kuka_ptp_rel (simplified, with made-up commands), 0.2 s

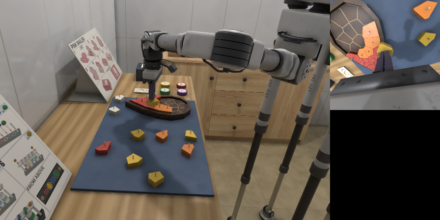R joints -21 106 95 106 75 80 -49, 648 -261 110, -1 0 -100, 57 82 -1, 2. Torso joints 644. Base. Camera 967 584 531, -36 -80 -47, -92 39 5

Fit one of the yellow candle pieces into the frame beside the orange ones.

PTP_REL {A1 1.89, A2 -1.20, A3 -1.51, A4 2.51, A5 1.07, A6 1.04, A7 16.15}
GRIP(0.2)
